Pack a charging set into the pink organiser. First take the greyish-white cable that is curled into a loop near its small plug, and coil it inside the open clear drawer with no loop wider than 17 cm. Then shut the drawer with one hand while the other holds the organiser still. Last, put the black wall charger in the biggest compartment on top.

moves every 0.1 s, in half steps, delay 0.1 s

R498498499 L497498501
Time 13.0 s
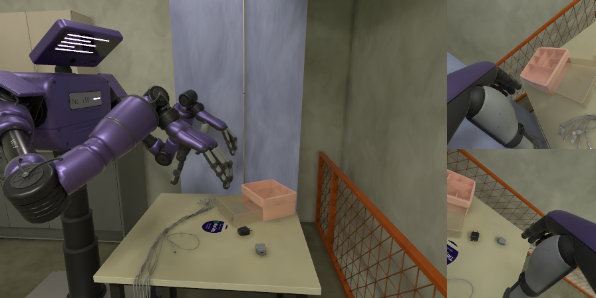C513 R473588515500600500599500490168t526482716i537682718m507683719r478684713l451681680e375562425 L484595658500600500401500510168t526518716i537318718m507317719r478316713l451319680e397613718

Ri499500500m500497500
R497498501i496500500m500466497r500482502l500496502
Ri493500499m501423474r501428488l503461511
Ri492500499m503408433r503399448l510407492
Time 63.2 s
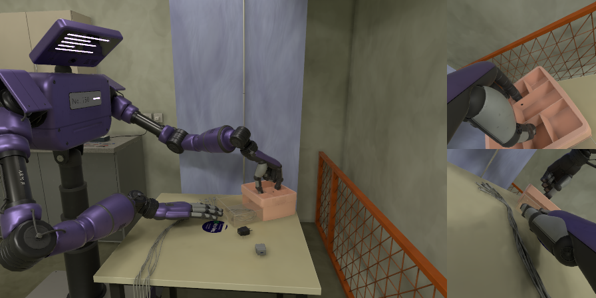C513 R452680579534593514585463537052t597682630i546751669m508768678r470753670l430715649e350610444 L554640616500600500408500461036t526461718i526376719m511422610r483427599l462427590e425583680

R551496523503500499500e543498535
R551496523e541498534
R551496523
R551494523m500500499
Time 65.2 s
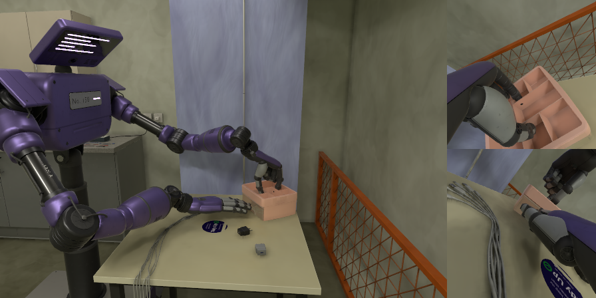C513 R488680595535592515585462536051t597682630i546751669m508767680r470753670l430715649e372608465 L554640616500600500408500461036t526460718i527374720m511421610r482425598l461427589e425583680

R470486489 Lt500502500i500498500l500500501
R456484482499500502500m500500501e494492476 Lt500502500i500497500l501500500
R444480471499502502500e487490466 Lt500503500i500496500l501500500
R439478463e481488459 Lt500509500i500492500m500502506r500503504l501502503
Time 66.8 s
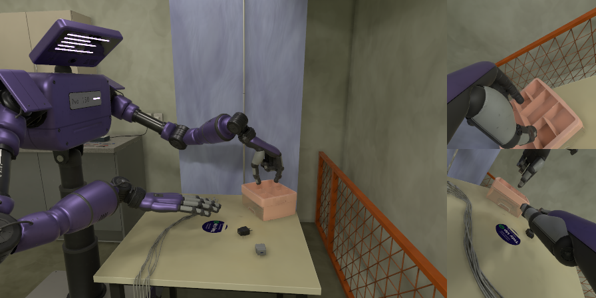C513 R446657548535593510591463521052t597682630i546751669m507769678r470753670l430715649e338594421 L551623610501600502402501480043t526466718i526370720m511424629r483430616l463432604e428578684

R452474432495508507500 L474508454496542501500
R459480443496508505500 L475506453496544501500
R469486461 L475508457496544501500
R481490476 L474508454496544501500
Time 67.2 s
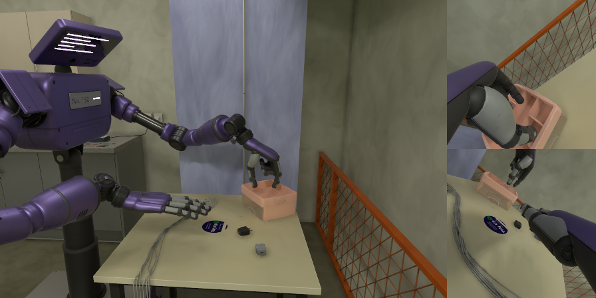C513 R436651533534594507592465515052t597682630i546751669m507769678r470753670l430715649e327584410 L546625600500600502401500513043t526466718i526370720m511424630r483430616l463432604e426580688

R492496487496502505500 L472510454494542500500
R497500497497502503500 L474510454494542500500
R497500501 L474510454496542501500
L474506454496542501500
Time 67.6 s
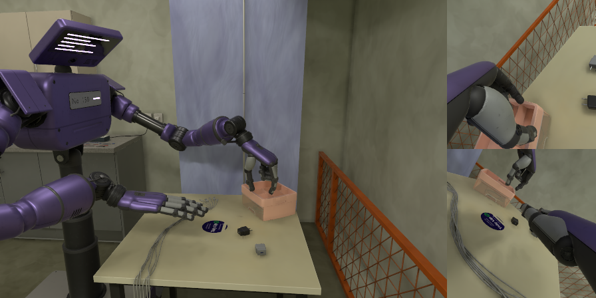C513 R434650529533594506593466514052t597682630i546751669m507769678r470753670l430715649e325581408 L541627591500600502409499542043t526466718i526370720m511424630r483430616l463432604e426581689

L473506452494542500500
L474506454494542500500
L475508457496542501500
L476508455496542501500
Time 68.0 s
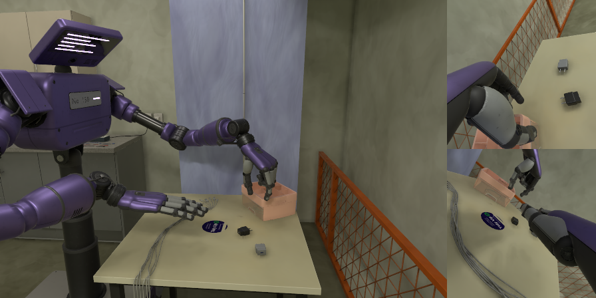C513 R434650529533594505593467514052t597682630i546751669m507769678r470753670l430715649e325582408 L536629579500600502432499573043t526466718i526370720m511424630r483430616l463432604e427579685

L472512454496536501500
L473518456496530499500
L474530459496520499500
L476540461498512499500
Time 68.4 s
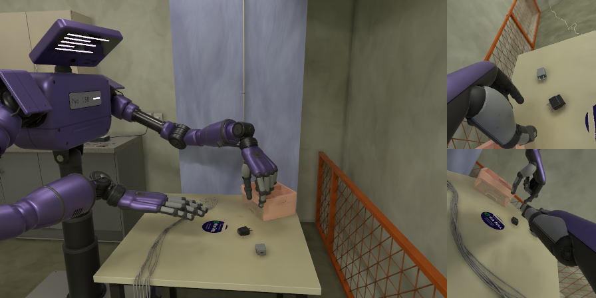C513 R434650529533594505593467515052t597682630i546751669m507769678r470753670l430715649e325582409 L531633569500600501456499590043t526466718i526370720m511424630r483430616l463432604e428575677

L473550463
L474552465e490508462
Re518496502 L476548468e496500471
L480542474e500492477
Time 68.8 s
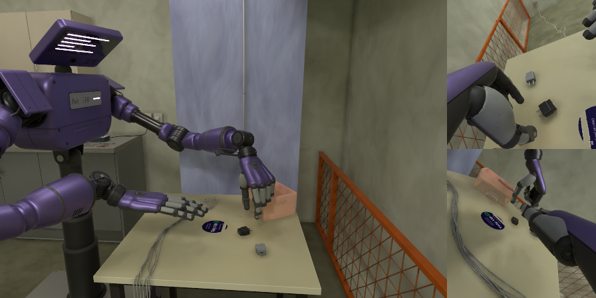C513 R434650529533594505593467515052t597682630i546751669m507769678r470753670l430715649e325582408 L526643560499600501462499592043t526466718i526370720m511424630r483430616l463432604e426578671

L485528482e501488479
L489516490496500499500e501490479
L492504497e501490479
hold
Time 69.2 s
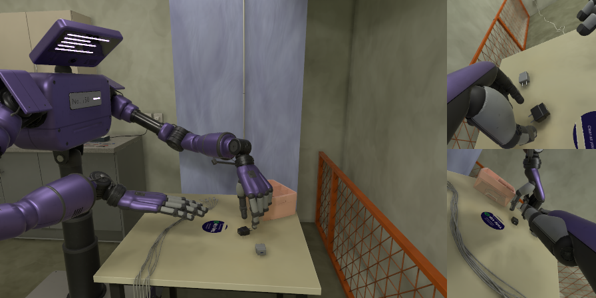C513 R434650529533594505593467515052t597682630i546751669m507769678r470753670l430715649e326581408 L523650555500600501461499592043t526466718i526370720m511424630r483430616l463432604e426577671

hold
hold
L494504498
L490510498
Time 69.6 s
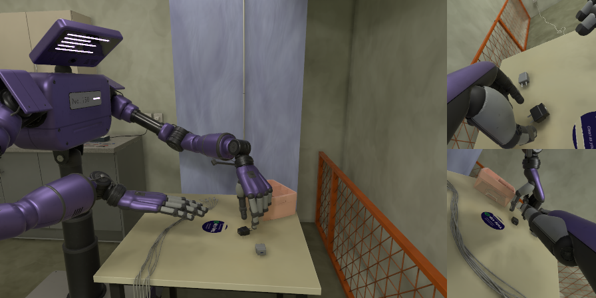C513 R434650529533594505593467515052t597682630i546751669m507769678r470753670l430715649e326581408 L523651556500600500461500592043t526466718i526370720m511424630r483430616l463432604e426578672

L482516496
L481520495
L479524494
L481524495
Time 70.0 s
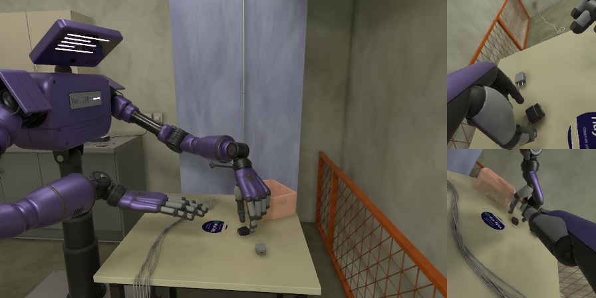C513 R434650529533594505593467515052t597682630i546751669m507769678r470753670l430715649e326581408 L520654554500600500461500592043t526466718i526370720m511424630r483430616l463432604e425581672

L483518494
L487510495
L492502499
hold
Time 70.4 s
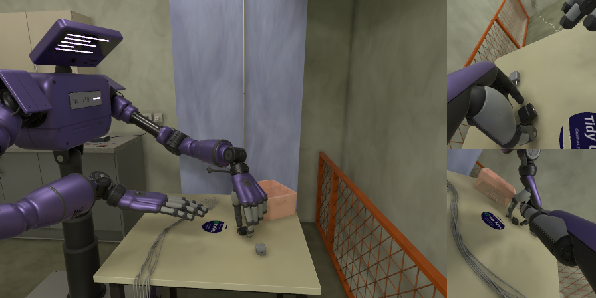C513 R434650529533594505593467515052t597682630i546751669m507769678r470753670l430715649e326581408 L517659553500600500461500592043t526466718i526370720m511424630r483430616l463432604e423584672

hold
hold
Lt500492500i500505500
Li500506500
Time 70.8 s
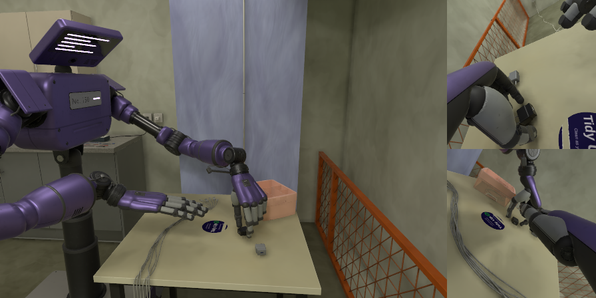C513 R434650529533594505593467515052t597682630i546751669m507769678r470753670l430715649e326581408 L517660553500600500461500592043t526466718i526370720m511424630r483430616l463432604e423584672

Lt500492500i500506500
Lt500494500i500506500
Lt500494500i500506500
Lt500494500i500506500
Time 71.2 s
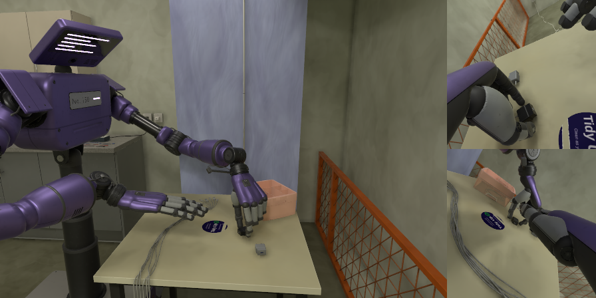C513 R434650529533594505593467515052t597682630i546751669m507769678r470753670l430715649e326581408 L517660553500600500461500592030t526457718i527377720m511424630r483430616l463432604e423584672

Lt500495500i499507500
Lt500495500i499507500
Lt500496500i500507500
Lt500496500i500504499
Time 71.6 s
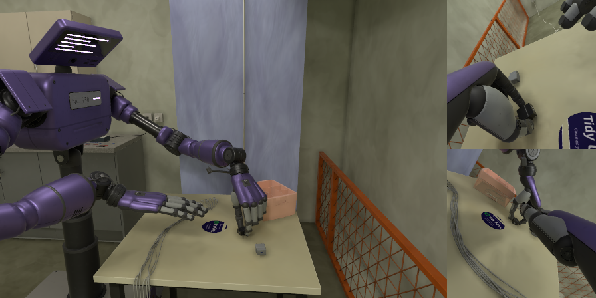C513 R434650529533594505593467515052t597682630i546751669m507769678r470753670l430715649e326581408 L517659553500600500461500592019t526449718i526385720m511424630r483430616l463432604e423584672

Lt501495499i501508498m500500498r500500498l500500499
Lt501489497i502513496m500501494r500500495l500499496
Lt501483495i502518495r500500495l501499495
Lm500500494r500500495l501499496
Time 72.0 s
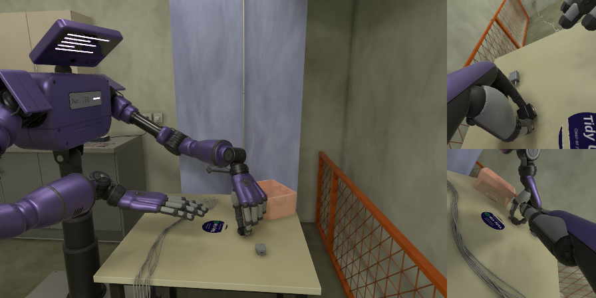C513 R434650529533594505593467515052t597682630i546751669m507769678r470753670l430715649e326581408 L517660553500600500461500592017t526449718i527388719m511424626r483430612l463431602e423584672

Lt501482496m500500494r500500495l501499496
Lt502483496m500500494r500499495l501499496
Lm500500495r500499495l501499496
Lm500500495r499499495l500499496
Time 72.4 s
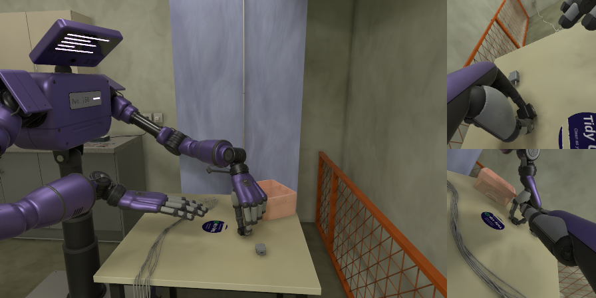C513 R434650529533594505593467515052t597682630i546751669m507769678r470753670l430715649e326581408 L517660553500600500461500592016t526448718i526388719m512424619r483429606l463430596e423584672

L497490501m500500495r499499495l500499496
L497482501m500499495r499499496l500499496
L499468502m500499496r500498497l500499497
L501456504m499498497r500498498l500498498
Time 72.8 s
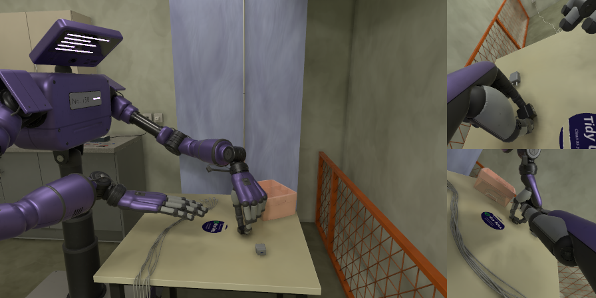C513 R434650529533594505593467515052t597682630i546751669m507769678r470753670l430715649e326581408 L517658553500600500461500592016t526448718i526388719m512423613r483429601l462428591e423584673

L502438511r500497498
L505426521
L509414529
L509408533e526450503
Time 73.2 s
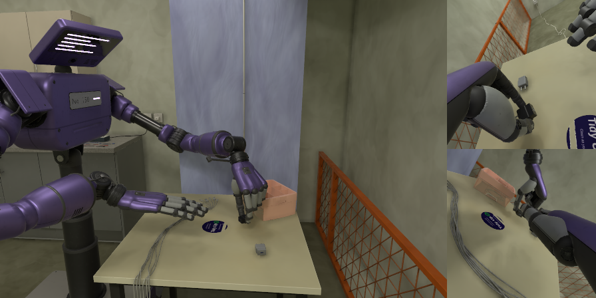C513 R434650529533594505593467515052t597682630i546751669m507769678r470753670l430715649e326581408 L518644556501600499461501592017t526448718i526388719m511422610r483426598l462426589e425581677

L512406536501498503500e528448504
L515414540501496504500e523452500
L517432542501490504500
L516454544501482504500
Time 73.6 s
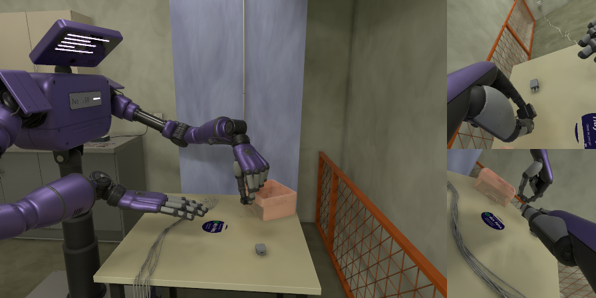C513 R434650529533594505593467515052t597682630i546751669m507769678r470753670l430715649e326581408 L521627563502600499459502591017t526448718i526388719m511422610r483426598l462426589e430574684

L516478549503474503500
L518492551503470503500
L520500552501468503500
L520502552502466501500
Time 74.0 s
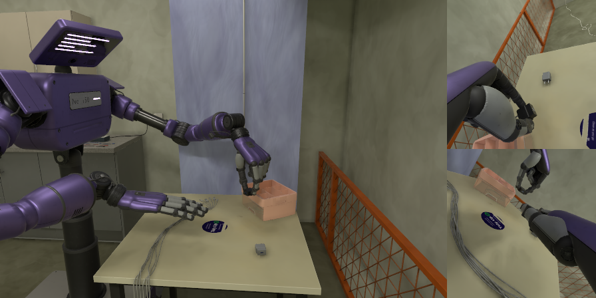C513 R434650529533594505593467515052t597682630i546751669m507769678r470753670l430715649e326581408 L526620575500600499440501580017t526448718i526388719m511421610r483426598l462426589e430574692

L517502553502466501500
L516502550502468501500
L518502551504468501500
L518502551504466501500
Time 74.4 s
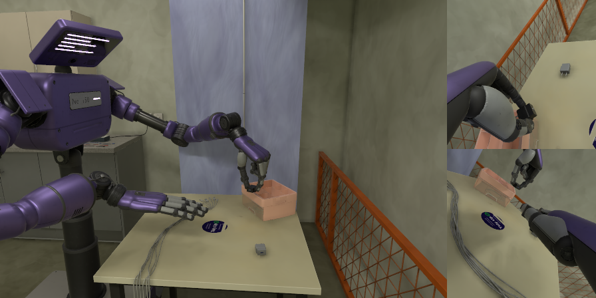C513 R434650529533594505593467515052t597682630i546751669m507769678r470753670l430715649e326581408 L530621586501600498421502562017t526448718i526388719m511421610r483426598l462426589e428577700

L518502551504466501500
L518502551504466501500e504492495
L520502552504466501500
L518502551504468501500
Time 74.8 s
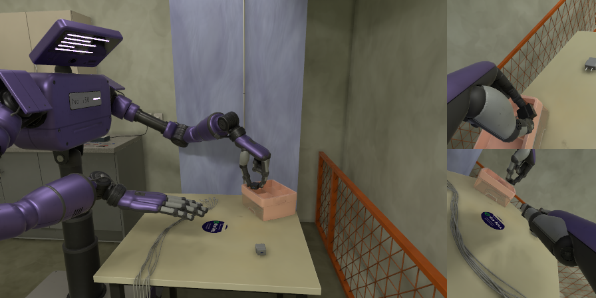C513 R434650529533594505593467515052t597682630i546751669m507769678r470753670l430715649e326581408 L535621597501600498407501538017t526448718i526388719m511421610r483426598l462426589e427579704

L516502550504468501500
L518502551504466499500
L520502552504466501500
L518504551504466501500
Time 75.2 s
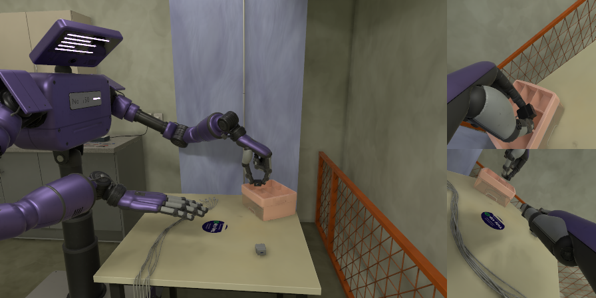C513 R434650529533594505593467515052t597682630i546751669m507769678r470753670l430715649e326581408 L539622608501600498401501513017t526448718i526388719m511421610r483426598l462426589e426580705

L518502551504466501500
L516502550504466501500
L518502549504466501500
L518504549506466500500e514480467
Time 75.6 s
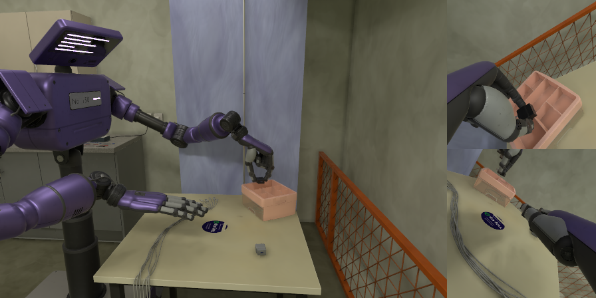C513 R434650529533594505593467515052t597682630i546751669m507769678r470753670l430715649e326581408 L544622619500600497401500486017t526448718i526388719m511421610r483426598l462426589e426580704

L515508546506468500500e513480469
L513512541504472501500
L509524529504480501500
L506536519503488499500
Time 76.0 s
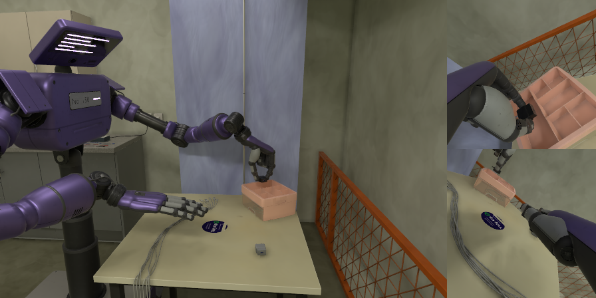C513 R434650529533594505593467515052t597682630i546751669m507769678r470753670l430715649e326581408 L547625629500600498407499464017t526448718i526388719m511421610r483426598l462426589e427579702

L499548508503494499500
L497552503
L496548501
L496540501
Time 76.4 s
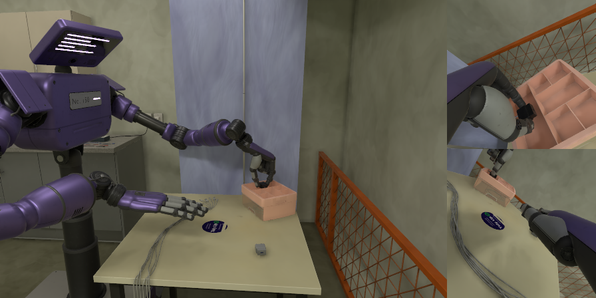C513 R434650529533594505593467515052t597682630i546751669m507769678r470753670l430715649e326581408 L548635631499600499408499460017t526448718i526388719m511421610r483426598l462426589e425582700

L498528499
L496520499
L496512499
L496506501
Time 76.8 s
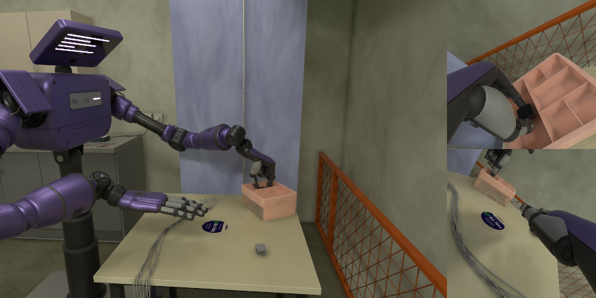C513 R434650529533594505593467515052t597682630i546751669m507769678r470753670l430715649e326581408 L548641631500600499408499460017t526448718i526388719m511421610r483426598l462426589e424585700

L497500501
hold
hold
Lt501486496i502512497r499499499
Lt501495499i501504499r500499500
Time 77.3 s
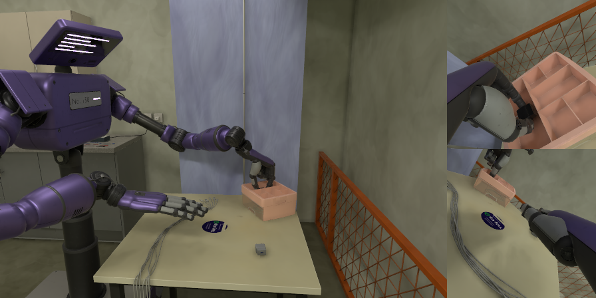C513 R434650529533594505593467515052t597682630i546751669m507769678r470753670l430715649e326581408 L548642631500600499408500460017t526448718i526388719m511421610r483426598l462426589e423585700

Lt500501500i500499500r500501500l500500501
Lt500502500i500498500r500501500l500500501
Lt500503500i500498500l501500500
Lt500504500i500497500l501500500
Lt500511500i499490500m500502509r500503505l501503504
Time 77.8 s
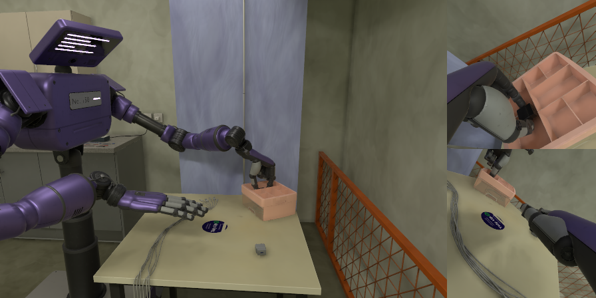C513 R434650529533594505593467515052t597682630i546751669m507769678r470753670l430715649e326581408 L548642631500600499408500460021t526451718i527385720m511421610r483426599l461426590e423585700

Lm500501507r500503511l500502505
Li500494500m500501512l501503509
Lm500499507l501501506
Lm500498507r500500504l500500505
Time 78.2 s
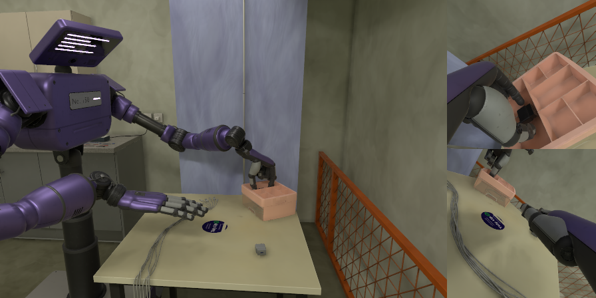C513 R434650529533594505593467515052t597682630i546751669m507769678r470753670l430715649e326581408 L548642631500600499408500460036t526461718i526375720m511423619r483429608l462429596e423585700

Lm500500504r500500504l500500503
Lm500500504r500500504l501500503
Lm500500503r500500504l501501502
Lm500500503l501501502
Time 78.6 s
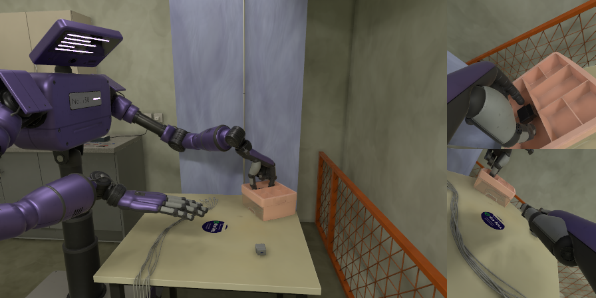C513 R434650529533594505593467515052t597682630i546751669m507769678r470753670l430715649e326581408 L548642631500600499408500460037t526462718i527374720m511423626r483429613l462430602e423585700

Lm500501502
Lm500501502l501501501
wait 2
L498492499
L498484499
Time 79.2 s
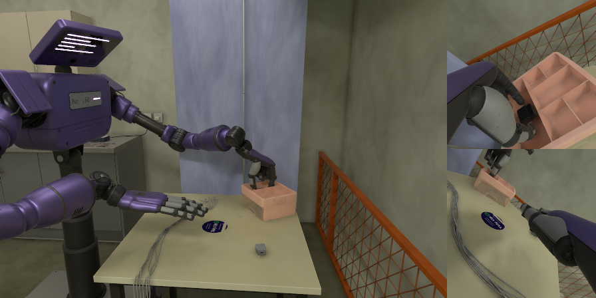C513 R434650529533594505593467515052t597682630i546751669m507769678r470753670l430715649e326581408 L548642631500600499408500460036t526462718i527374720m511424630r483430616l463432604e423585700

L498468499e515476482
L498456499e517470483
L498442499e520466480
L498436493
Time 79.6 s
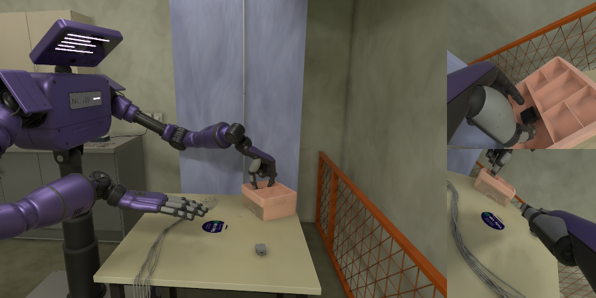C513 R434650529533594505593467515052t597682630i546751669m507769678r470753670l430715649e326581408 L548638630501600499408501460036t526462718i527374720m511424630r483430616l463432604e425583701

L503428480
L504428465
L505428446
L506430432
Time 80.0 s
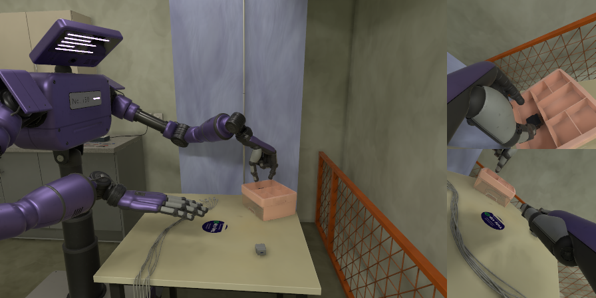C513 R434650529533594505593467515052t597682630i546751669m507769678r470753670l430715649e326581408 L549624628501600499408500460036t526462718i527374720m511424630r483430616l463432604e428576697

L508428424
L509428422
L506434430e518434415
L505444440e513440428
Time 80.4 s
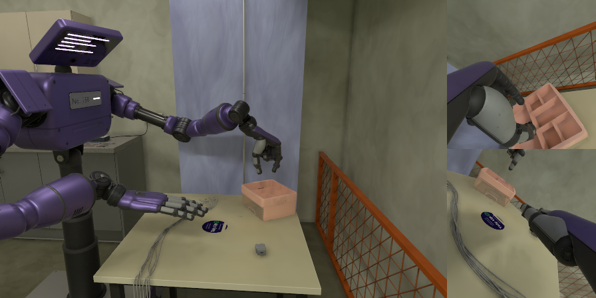C513 R434650529533594505593467514052t597682630i546751669m507769678r470753670l430715649e326581408 L551607611499600499408498460036t526462718i527374720m511424630r483430616l463432604e433565681

L502460458
L501474475
L499488491
hold
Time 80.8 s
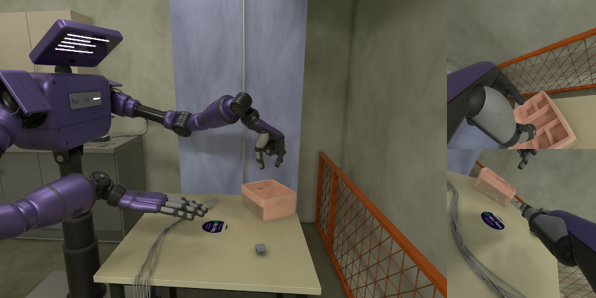C513 R434650529533594505593467514052t597682630i546751669m507769678r470753670l430715649e326581408 L553599601499600500408499460036t526462718i527374720m511424630r483430616l463432604e435556671

hold
hold
hold
hold
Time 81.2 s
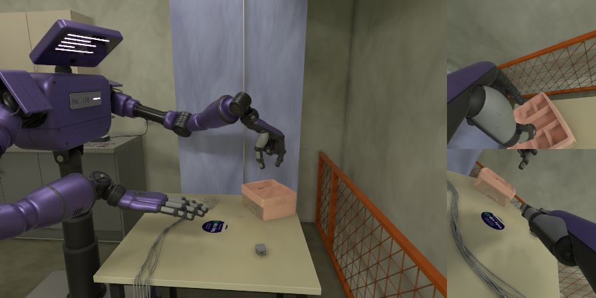C513 R434650529533594505593467515052t597682630i546751669m507769678r470753670l430715649e326581408 L553598600500600500408500460036t526462718i527374720m511424630r483430616l463432604e435556672

hold
hold
hold
hold
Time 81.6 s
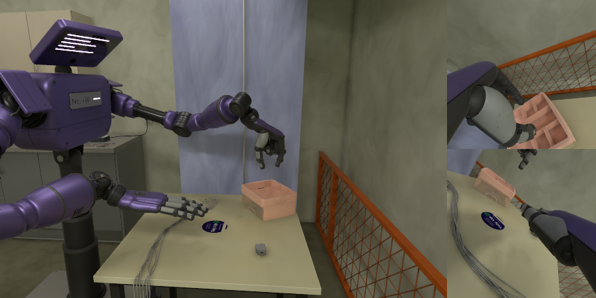C513 R434650529533594505593467515052t597682630i546751669m507769678r470753670l430715649e326581408 L553598600500600499408500460036t526462718i527374720m511424630r483430616l463432604e435556672

hold
hold
